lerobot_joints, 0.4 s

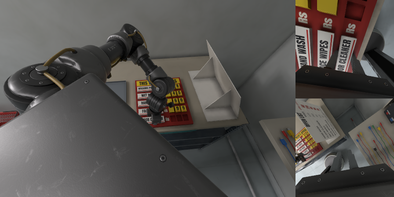R joints -55 147 69 82 -75 26 113, 624 -274 470, 23 19 -96, 47 -88 -6, 20. L joints 72 32 -118 121 -64 -32 -47, 338 221 30, 0 0 -100, -67 -74 0, 39. Torso joints 839. Base. Head 44 58. Camera 100 48 720, 38 37 -85, 70 -72 0
{"right_j1.pos": -55.2, "right_j2.pos": 146.6, "right_j3.pos": 68.8, "right_j4.pos": 81.8, "right_j5.pos": -75.0, "right_j6.pos": 26.0, "right_j7.pos": 113.4, "right_grip.pos": 18, "left_j1.pos": 72.3, "left_j2.pos": 31.6, "left_j3.pos": -117.8, "left_j4.pos": 120.5, "left_j5.pos": -63.9, "left_j6.pos": -31.6, "left_j7.pos": -46.9, "left_grip.pos": 36, "t1.pos": 838.7, "forward.pos": 0.0, "left.pos": 0.0, "turn_left.pos": 0.0, "pan.pos": 44.1, "tilt.pos": 57.7}

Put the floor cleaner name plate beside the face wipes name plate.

{"right_j1.pos": -55.1, "right_j2.pos": 146.6, "right_j3.pos": 68.8, "right_j4.pos": 81.8, "right_j5.pos": -75.0, "right_j6.pos": 26.0, "right_j7.pos": 113.4, "right_grip.pos": 18, "left_j1.pos": 72.2, "left_j2.pos": 31.7, "left_j3.pos": -117.7, "left_j4.pos": 120.4, "left_j5.pos": -63.9, "left_j6.pos": -31.6, "left_j7.pos": -47.0, "left_grip.pos": 49, "t1.pos": 838.8, "forward.pos": 0.1, "left.pos": 0.1, "turn_left.pos": 0.0, "pan.pos": 44.0, "tilt.pos": 57.7}
